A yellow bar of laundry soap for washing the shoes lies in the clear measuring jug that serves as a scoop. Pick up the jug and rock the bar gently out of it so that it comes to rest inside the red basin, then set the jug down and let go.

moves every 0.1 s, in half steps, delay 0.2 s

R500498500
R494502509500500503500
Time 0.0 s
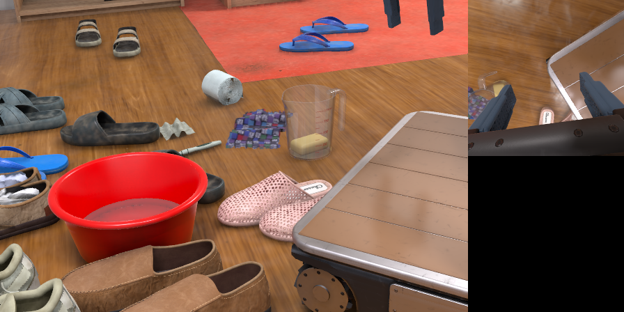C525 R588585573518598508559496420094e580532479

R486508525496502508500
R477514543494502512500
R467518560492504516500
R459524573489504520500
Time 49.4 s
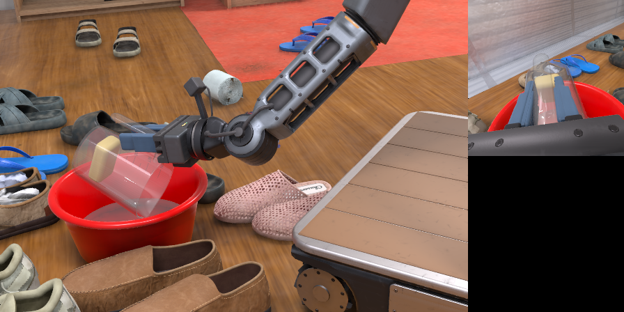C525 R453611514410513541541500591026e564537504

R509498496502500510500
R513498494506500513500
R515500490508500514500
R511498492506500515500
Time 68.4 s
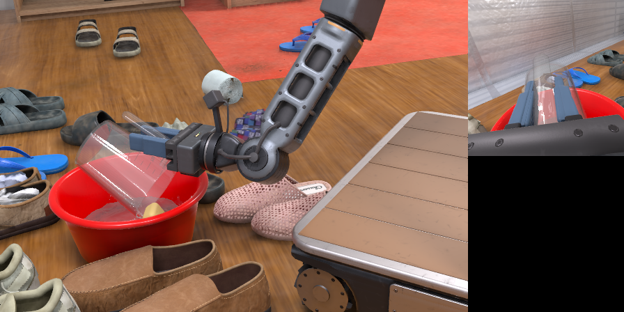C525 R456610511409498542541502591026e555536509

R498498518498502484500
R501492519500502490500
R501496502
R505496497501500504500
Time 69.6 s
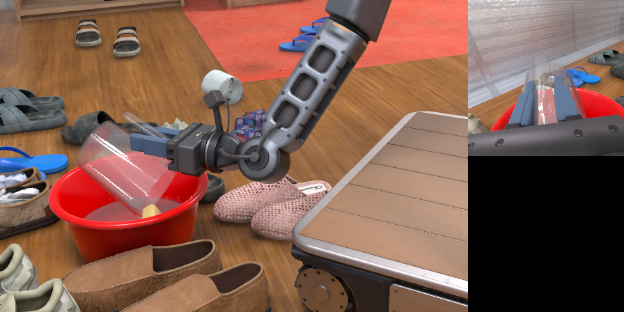C525 R458611512409495541541500591026e551536509

R502496499498500501500
hold
hold
hold
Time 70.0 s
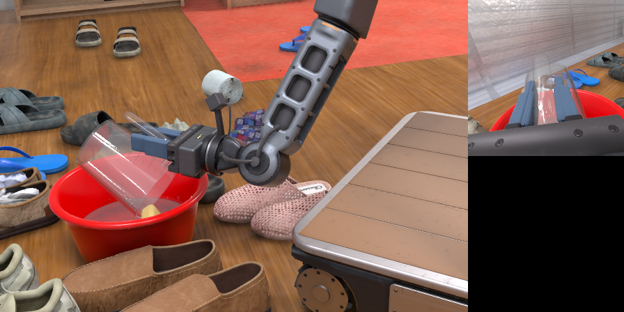C525 R458610512409494542542501591026e550536509

hold
hold
hold
hold
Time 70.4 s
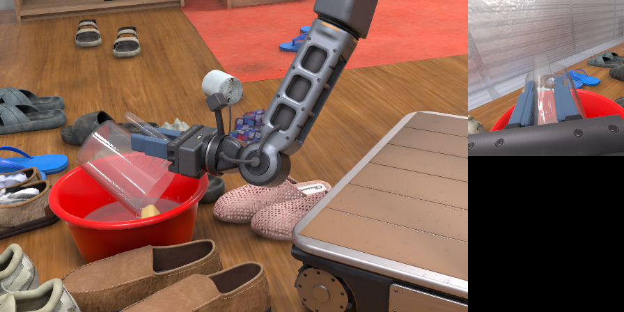C525 R458610512409494541541501591026e550536509

hold
hold
hold
R489484508499510496500
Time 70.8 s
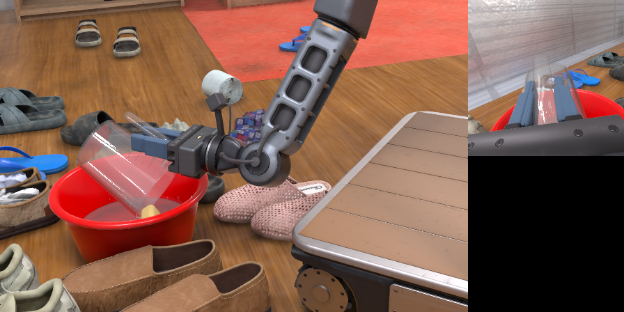C525 R458610512409494541541501591026e550536509

R477472519497520492500
R466458531493528490500
R463452538492532489500
R465448544492536489500
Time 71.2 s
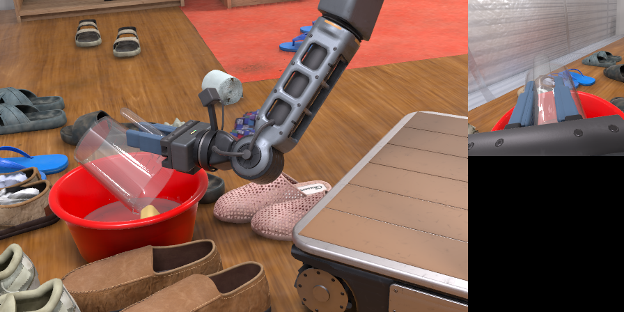C525 R454607514413499550550500587026e555536508

R469448546490536490500
R476450549488536489500
R485450555485536489500
R499454562485536489500
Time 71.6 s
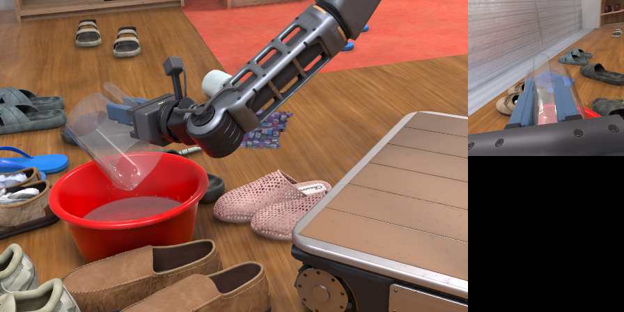C525 R447596525432512573573500568026e554536509

R512458565486534490500
R526466568484534492500
R536472568483536493500
R546478565483536493500
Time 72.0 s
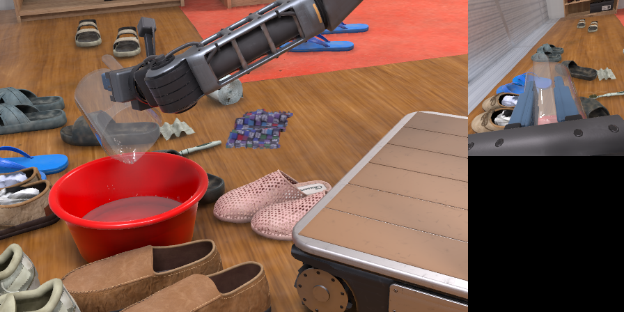C525 R447589537451525584587500550026e555536510

R554484562483534493500
R559490559482534495500
R564494555480534497500
R564496553479534498500
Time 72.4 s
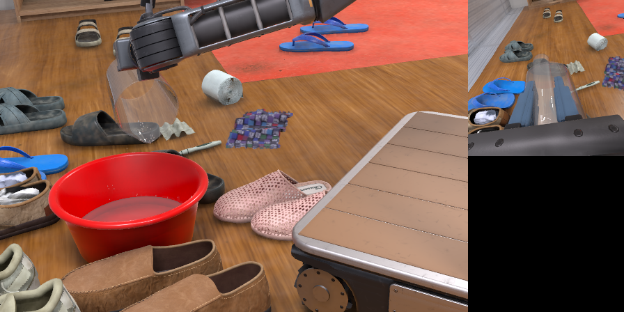C525 R459586552478541589597500524026e557537508

R566500549479534498500
R568502548478534501500
R570502544477534502500
R570504541477532502500
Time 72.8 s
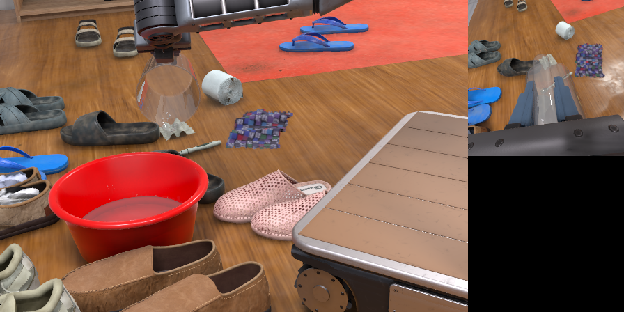C525 R471586561498553585600500502026e560537506

R570506541478532503500
R571506538476532505500
R571506538476532507500
R571508535476532507500
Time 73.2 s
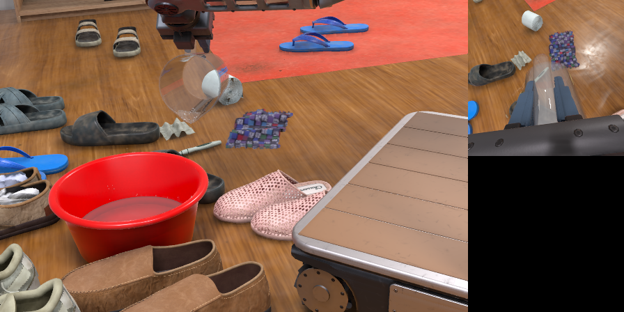C525 R486588570516567572598501478026e563537504

R571508535477530509500
R570510534478530511500
R569510532476530512500
R568510530478530513500
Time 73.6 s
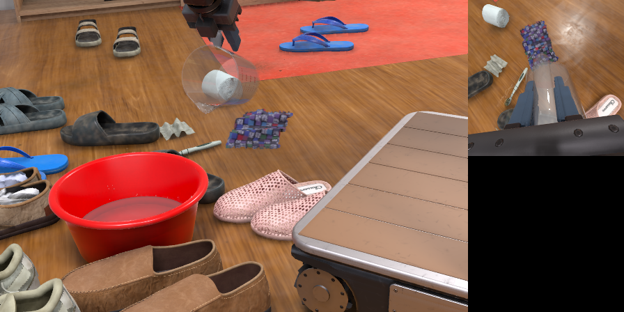C525 R500590577525580554590501457026e564537503

R568512530477530516500
R570514529478530518500
R567516529478528518500
R566518527479528519500
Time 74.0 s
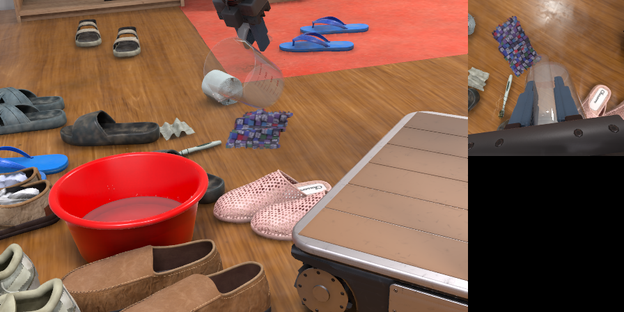C525 R515594584526591534578501438026e565537503

R564520528481528521500
R563522527481526521500
R563524527482526523500
R560528526483526524500
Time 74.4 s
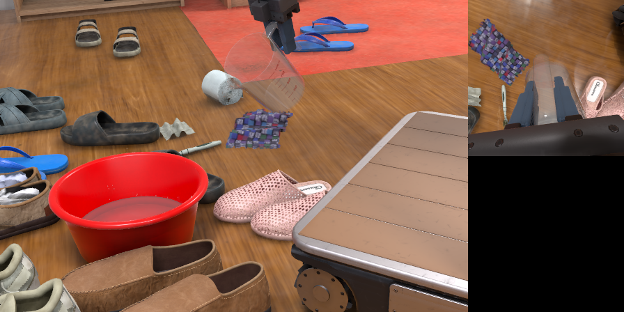C525 R528599590517597515564501423026e565537506

R557532526484526526500
R556538524485526528500
R553542524488526528500
R549548521488524528500
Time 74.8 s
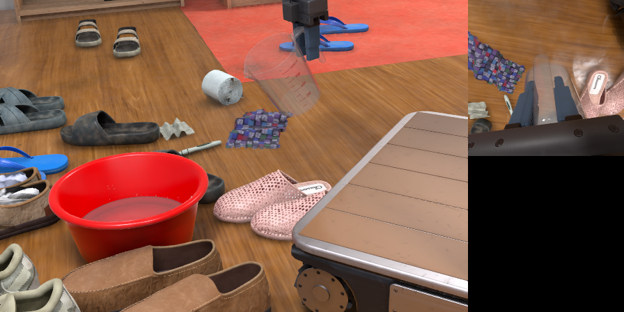C525 R540606595500600500548500412026e566537511

R544554520489524530500
R538558520489524530500
R536566516492524530500
R530578515493522532500
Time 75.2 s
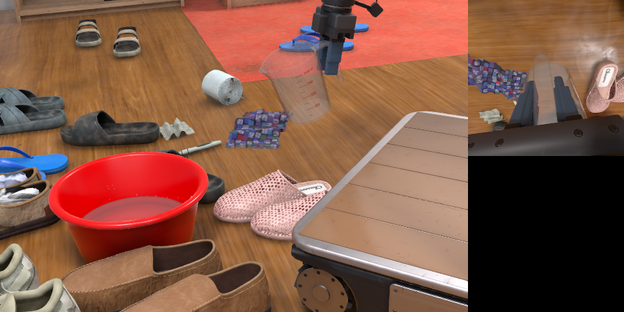C525 R550617600479597493531500405026e568537519

R524584513495520531500
R514574510498516521500e524484569
R508558504498510511500e522484558
R506532501499504506500
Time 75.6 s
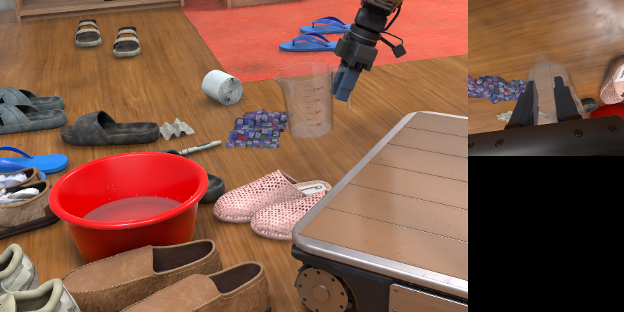C525 R556635603457590493515500401026e572534533

hold
hold
hold
hold
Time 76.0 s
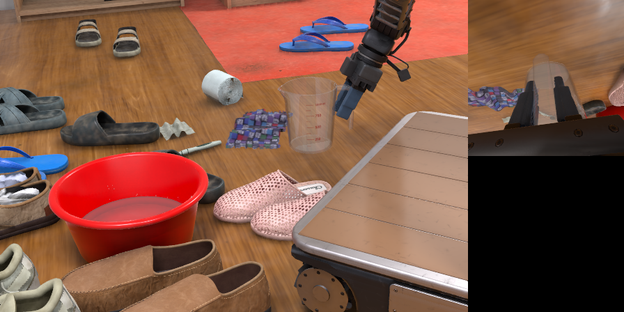C525 R556641603454588494512500401026e573533537

hold
R500498500
hold
R500498503
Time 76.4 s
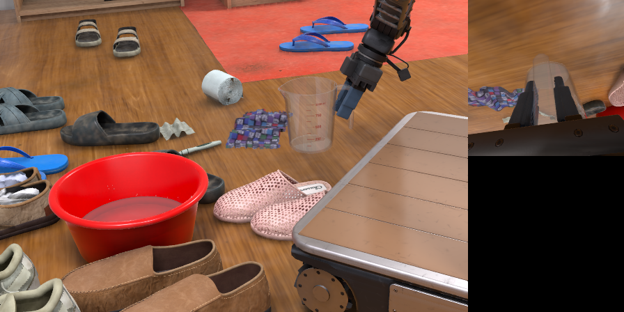C525 R556641603454588494512500401026e573533537

hold
R500496500
hold
R502500499
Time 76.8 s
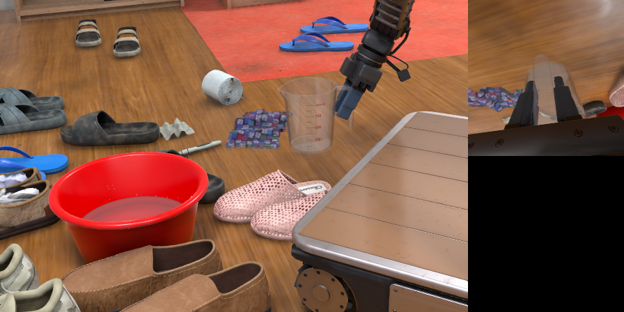C525 R556641604454589494512500401026e573532538

R502508499500500503500
R502516499
R502516499
R502512499
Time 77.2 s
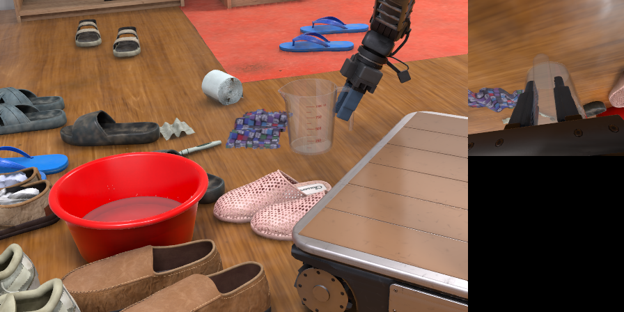C525 R556643603453588494512500401026e574531541

R500508497
hold
hold
R500498500500502500520
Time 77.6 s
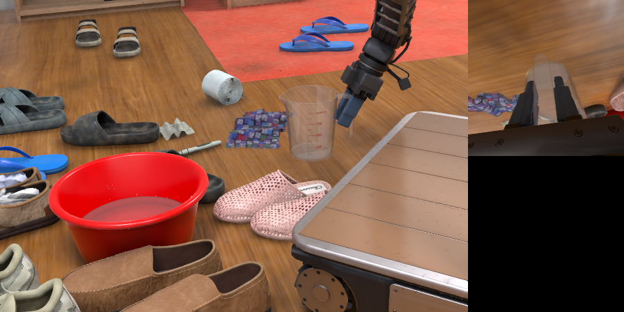C525 R557646603453588494512500401026e575530544

hold
hold
hold
hold
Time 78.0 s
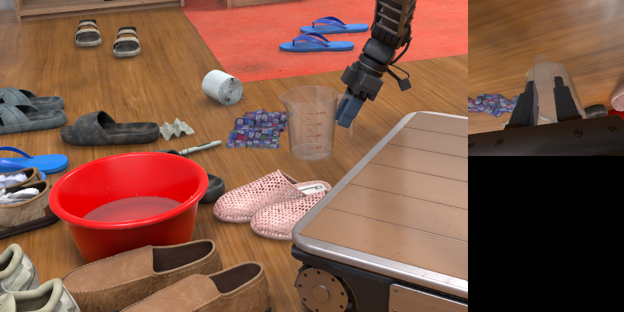C525 R557646603453588494512500401031e575530545

hold
R503494500500500500540
R510478500500500500540
R521460502500500500539
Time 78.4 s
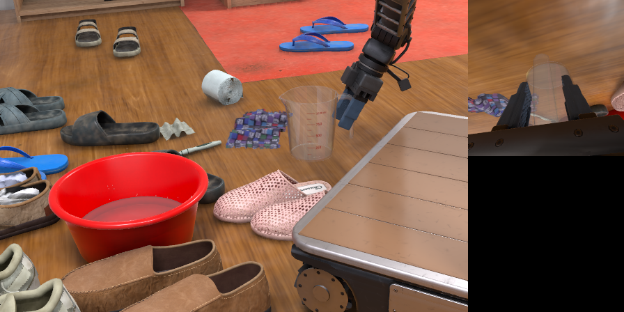C525 R557646603453588494512500401055e575530544

R531436502
R537418503
R538404502
R540396504
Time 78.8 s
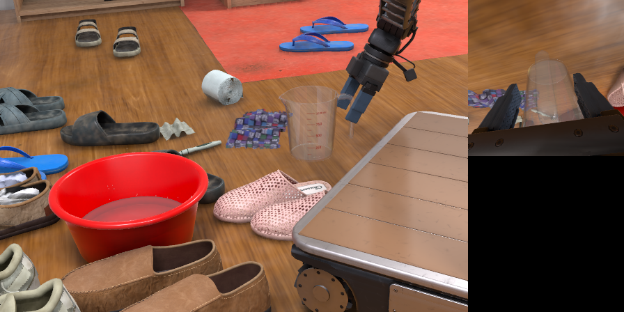C525 R562634604453588494512500401091e574534533

R534402503
R527412503
R517434500
R510452500
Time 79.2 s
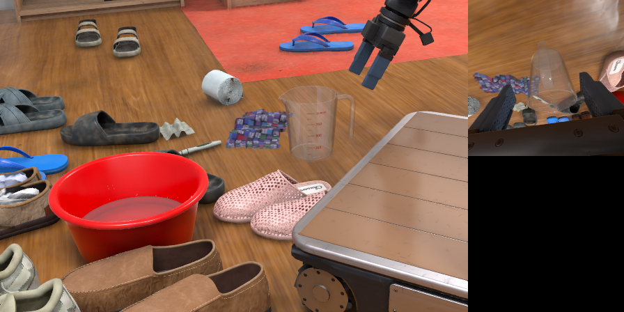C525 R569617604453588495512500401094e573535526

R506474501
hold
hold
hold
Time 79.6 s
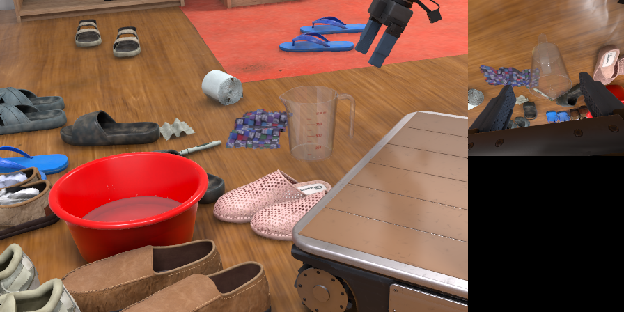C525 R571609605453588494512500401094e573536525

hold
hold
hold
hold
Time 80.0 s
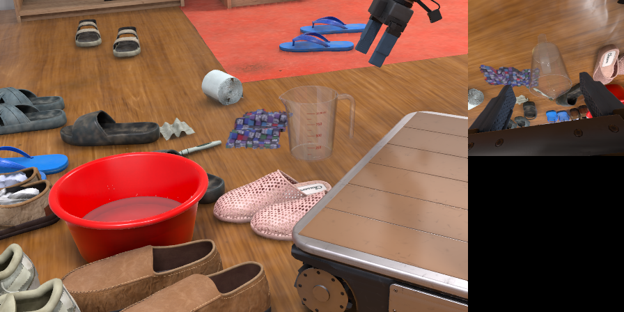C525 R571609605453588494512500401094e573536525

hold
hold
hold
hold
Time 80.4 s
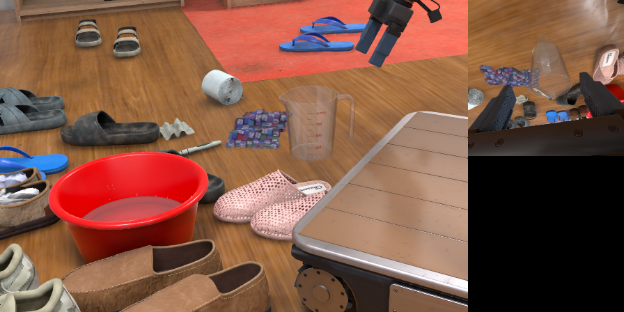C525 R571609605453588494512500401094e573536525

hold
hold
hold
hold
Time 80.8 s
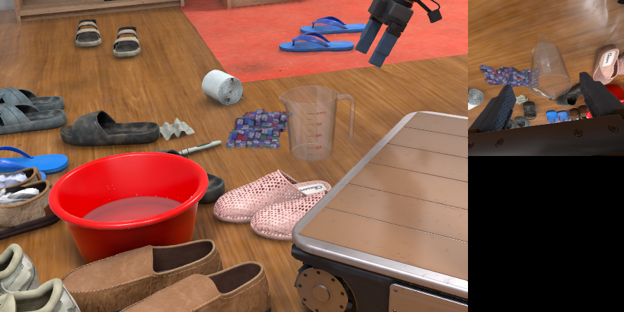C525 R571609605453588494512500401094e573536525

hold
